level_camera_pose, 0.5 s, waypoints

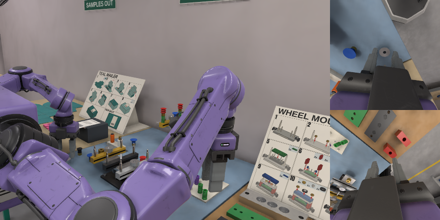R 116 305 518, 0 100 0, 17 0 -98, 38. L -358 439 900, 0 100 0, -100 0 -5, 38. Base. Camera 477, 1 27 96, 100 -4 0
R529576380500600500517500402038 L410610475500600500400500495038 B500500500

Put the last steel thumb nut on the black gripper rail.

R529576379 L411613475500600500400500494041 B501500499
